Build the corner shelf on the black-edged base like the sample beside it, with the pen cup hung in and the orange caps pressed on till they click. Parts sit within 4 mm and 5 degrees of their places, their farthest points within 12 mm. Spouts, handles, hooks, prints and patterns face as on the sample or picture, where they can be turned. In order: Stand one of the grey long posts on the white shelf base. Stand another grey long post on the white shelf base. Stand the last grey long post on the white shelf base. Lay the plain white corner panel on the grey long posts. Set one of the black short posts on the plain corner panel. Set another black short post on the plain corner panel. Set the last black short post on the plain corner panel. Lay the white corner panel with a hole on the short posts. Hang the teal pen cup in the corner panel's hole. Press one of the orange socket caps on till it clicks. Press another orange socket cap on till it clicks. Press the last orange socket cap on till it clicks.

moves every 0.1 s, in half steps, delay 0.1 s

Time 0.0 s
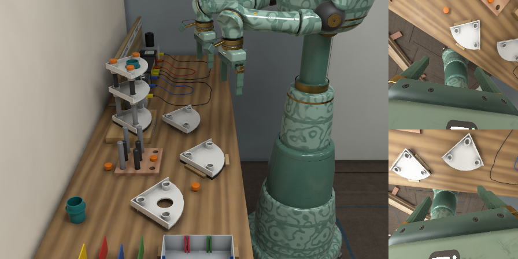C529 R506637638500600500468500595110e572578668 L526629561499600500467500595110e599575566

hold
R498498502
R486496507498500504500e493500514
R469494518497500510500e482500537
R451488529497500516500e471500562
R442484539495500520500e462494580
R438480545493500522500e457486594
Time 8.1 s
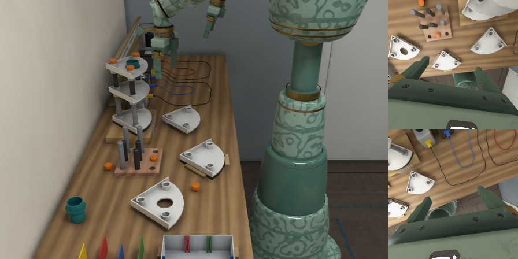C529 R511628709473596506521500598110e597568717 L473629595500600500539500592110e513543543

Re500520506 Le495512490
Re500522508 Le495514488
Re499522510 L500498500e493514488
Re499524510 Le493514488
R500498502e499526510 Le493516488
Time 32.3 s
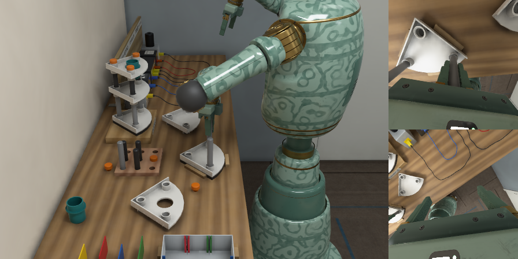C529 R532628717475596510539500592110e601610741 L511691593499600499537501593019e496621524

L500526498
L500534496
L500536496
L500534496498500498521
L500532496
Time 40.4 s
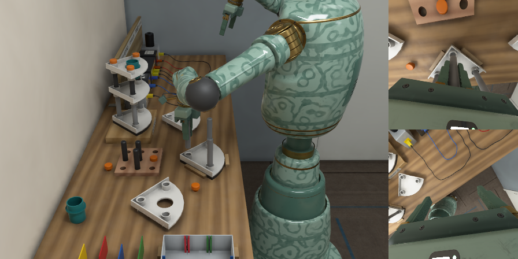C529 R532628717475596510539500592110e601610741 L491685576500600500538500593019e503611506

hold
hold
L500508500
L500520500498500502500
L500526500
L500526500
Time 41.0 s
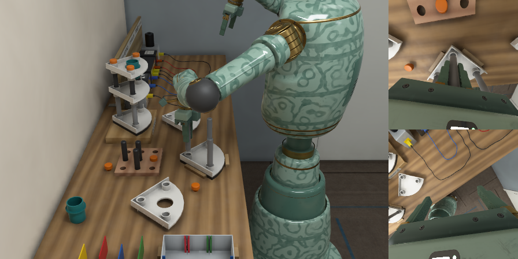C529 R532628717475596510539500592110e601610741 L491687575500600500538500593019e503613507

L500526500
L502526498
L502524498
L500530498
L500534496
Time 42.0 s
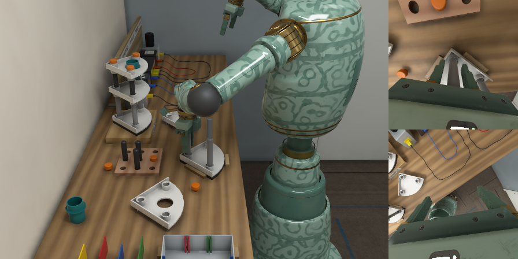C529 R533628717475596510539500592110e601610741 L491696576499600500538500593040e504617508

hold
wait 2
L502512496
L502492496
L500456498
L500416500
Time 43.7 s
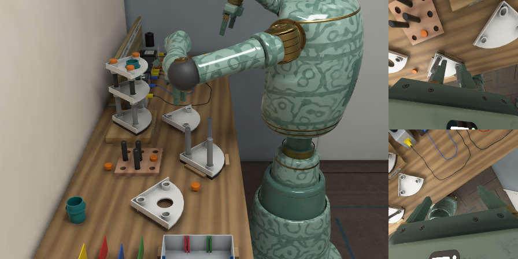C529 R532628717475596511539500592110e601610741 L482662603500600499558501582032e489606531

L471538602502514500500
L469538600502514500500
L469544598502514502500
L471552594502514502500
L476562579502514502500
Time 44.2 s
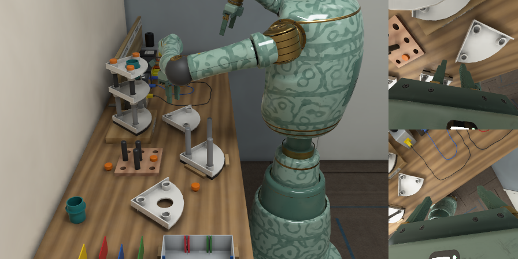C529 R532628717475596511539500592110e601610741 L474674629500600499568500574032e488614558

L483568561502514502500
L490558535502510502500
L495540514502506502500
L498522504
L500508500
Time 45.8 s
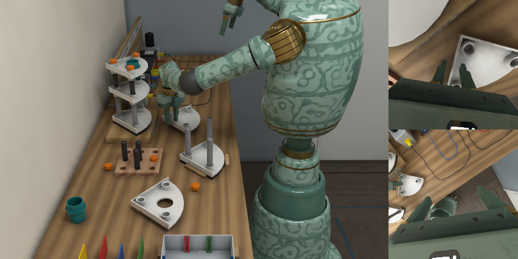C529 R532628717475596510539500592110e601610741 L472702639499600500575501567032e496630572

hold
hold
L500498498500500500468
hold
hold
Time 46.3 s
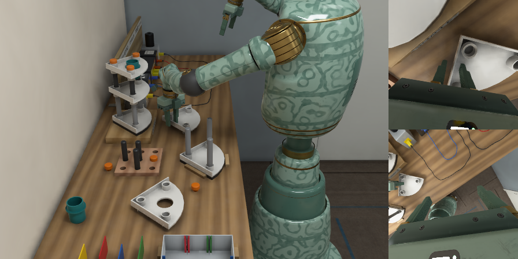C529 R532628717475596510539500592110e601610741 L472704639499600500575500567004e497630572

hold
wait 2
L500486500
L500468500
L504438500
L508412494
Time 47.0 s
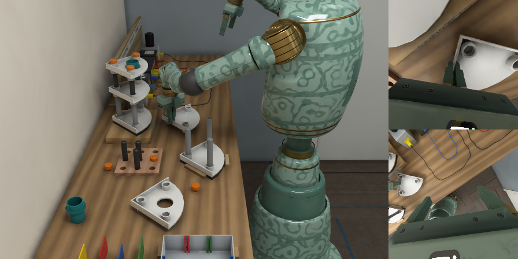C529 R532628718475596510539500592110e601610741 L472701638499600500575501567003e496629572

L513398479
L520400465500498498500
L531410448500496498500
L541426434
L548442421
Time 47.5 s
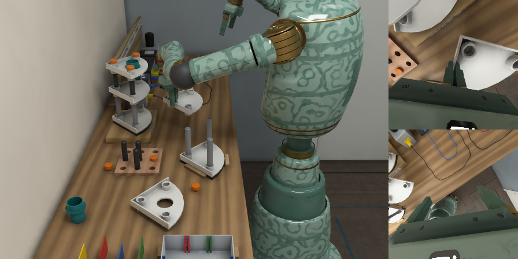C529 R532628718475596510539500592110e601610741 L477678631498600500574501567003e489618560

L553454413500498498500
L555464409
L555466409
L555468409500498496500
L555468409
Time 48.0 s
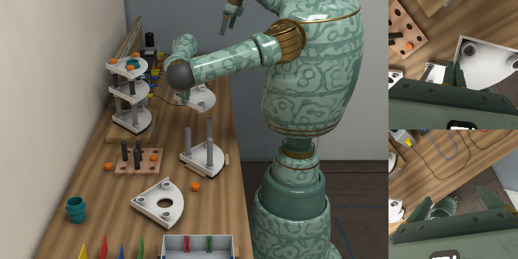C529 R532628717475596510539500592110e602610741 L491665606498600500573501568003e489608531

L553474411500498498500
L550482419500498498500
L537494442
L522504467500498498500
L511506485
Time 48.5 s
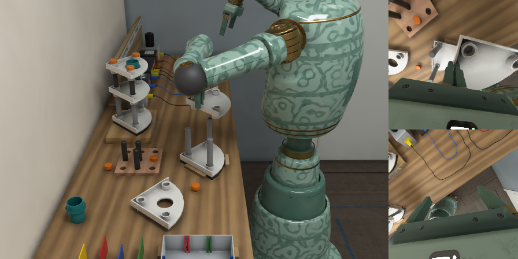C529 R532628717475596510539500592110e602610741 L502661587499600500572501569003e496605514

hold
hold
L500496500502500498500
hold
hold
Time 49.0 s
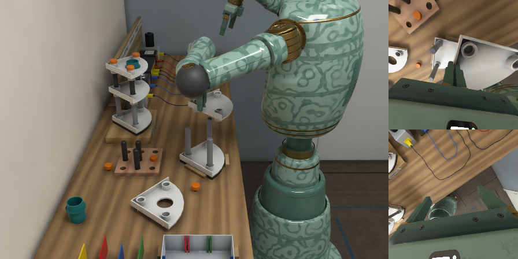C529 R532628717475596510539500592110e601610741 L503662586499600500572501570003e497605514

L497498490
L493498476
L486498455
L478500435502500498500
L476502423
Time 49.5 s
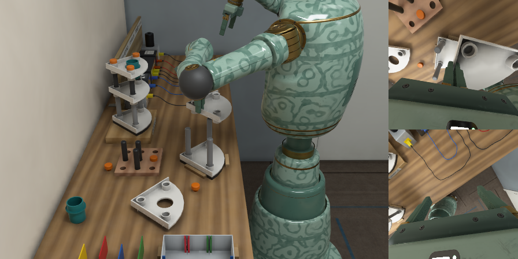C529 R532628718475596510539500592110e601610741 L500662579500600500572500569003e503603504

L474504423
L481518441
L488528465
L495528486
L500520496
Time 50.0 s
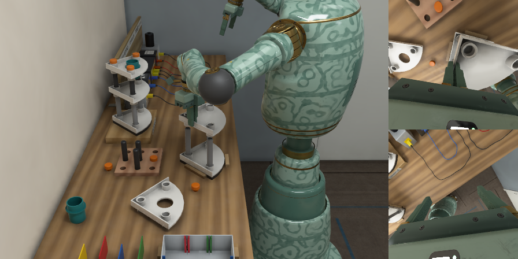C529 R532628717475596510539500592110e602610741 L495667564500600500572500570003e513601494

L502516500
L502514502
L502508500
hold
hold
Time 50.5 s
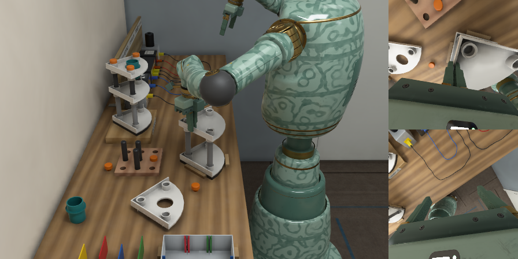C529 R532628717475596510539500592110e601610741 L495670564500600501572499569003e513602494

hold
L500498500
hold
L500496500502500500500
hold
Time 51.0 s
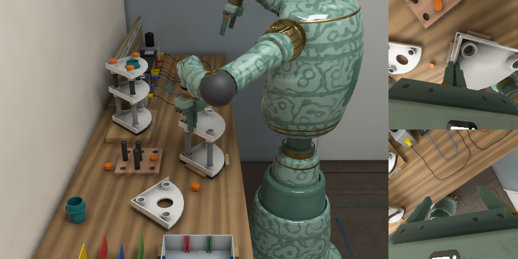C529 R532628717475596510539500592110e601610741 L495671564500600501572499570003e513602494

L500498500500500500521
hold
hold
hold
hold
L502494500
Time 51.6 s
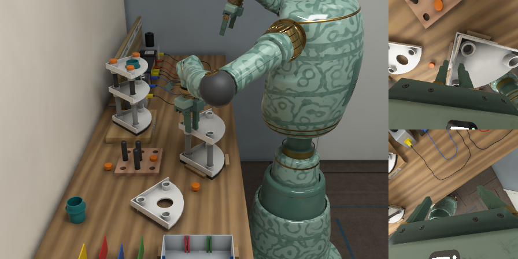C529 R532628717475596510539500592110e601610741 L495670564500600501572499570024e513602494

L502484500
L504472506
L511462511
L521470527
L532488542
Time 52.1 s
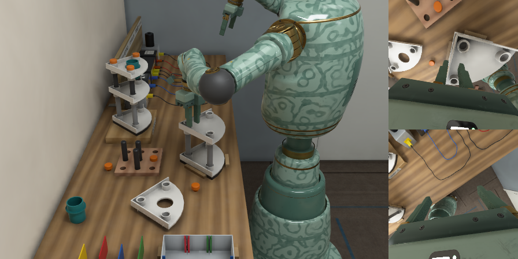C529 R532628717475596510539500592110e601610741 L497664566500600501572499570024e512601495

L535504548
L532512542
L521518527
L511522509500502500476
L502520502
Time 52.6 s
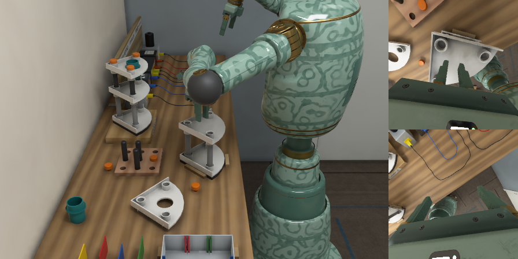C529 R532628717475596510539500592110e601610741 L504667575500600500572500569015e505606503

L500516500
L500516500
L502520498
L502522498
L500520498
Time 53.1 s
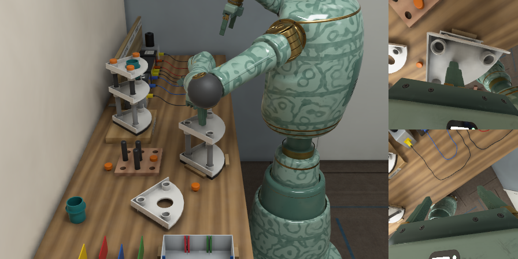C529 R532628717475596510539500592110e601610741 L504672575500600501572499569000e505607503

L500518498
L500516498
L500522498
L500526498
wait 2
L500516498
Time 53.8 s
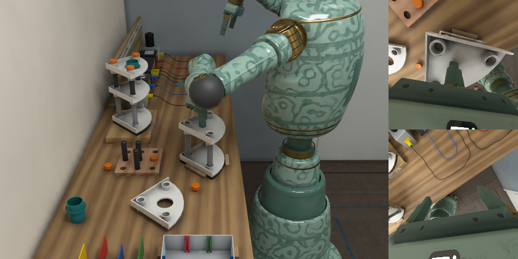C529 R533628717475596510539500592110e601610741 L504673575500600500572500569000e505608503

L500500498
L498472498500498500500
L494444498500494500500
L476444499500486500500
L448462499500478500500
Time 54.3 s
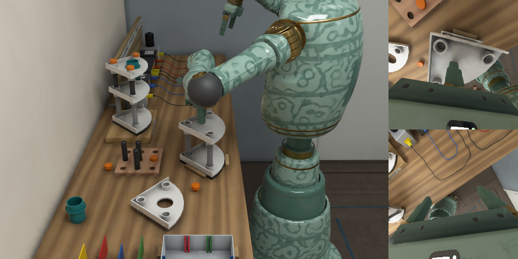C529 R532628717475596511539500592110e601610741 L503666575500600500570500571000e505604503

L422486496500472500500
L406504495500468500537
L402516495500468500500
L402520497500468502500
L400522497500470502500
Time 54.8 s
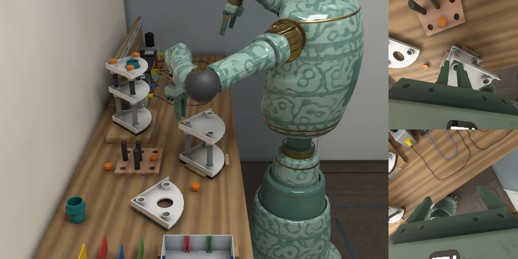C529 R532628717475596511539500592110e601610741 L480665574501600500548499587037e502604506

L400524495500472502500
L402524495500472502500
L402524495500472502500
L402526495500470502500
L404528495500470502500
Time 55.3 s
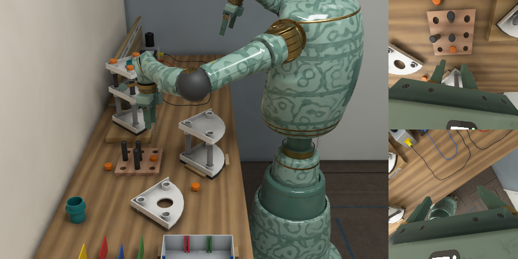C529 R532628717475596511539500592110e601610741 L456671574501600500526499597037e497607514

L412530497498472502500
L422530498498474502500
L446528499500482504500
L472522498500490504500
L490514499
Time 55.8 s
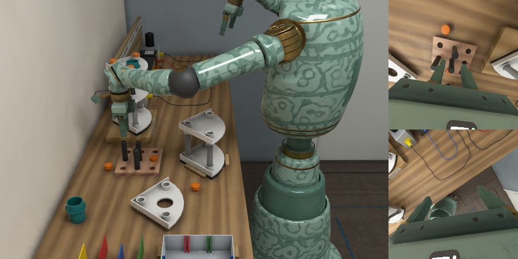C529 R532628718475596510539500592110e601610741 L435678573501600500502500600037e491612529

L498504500500498502500
hold
hold
L500514502
L498530504
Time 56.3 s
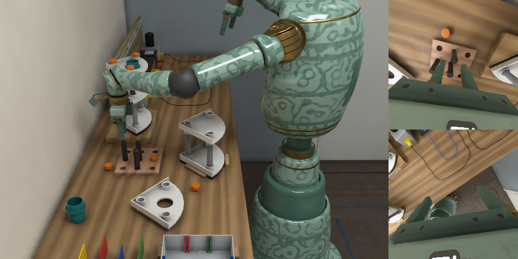C529 R532628717475596510539500592110e601610741 L433680573500600500500500600037e491613530

L498556504498500498500
L498574502
L500584502500500500500
L502580500
L502560500
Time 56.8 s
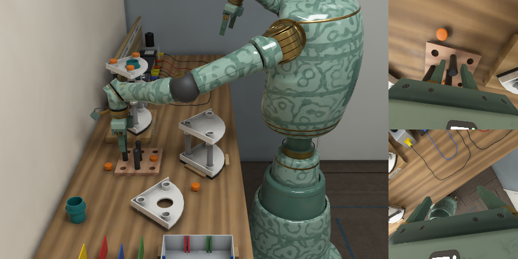C529 R532628717475596510539500592110e601610741 L433696574501600500500500600037e491620537

L502538500
L500516500
L500504500
hold
L502500500500500500463
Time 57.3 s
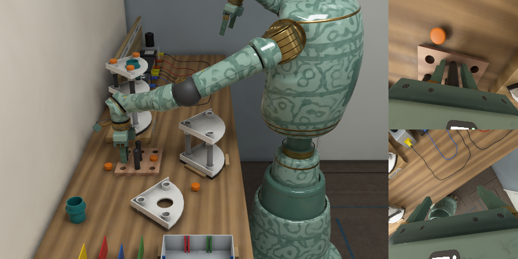C529 R532628717475596510539500592110e601610741 L433705574500600500500500600037e492625542

hold
L500498498
hold
L500498500
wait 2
L500486500
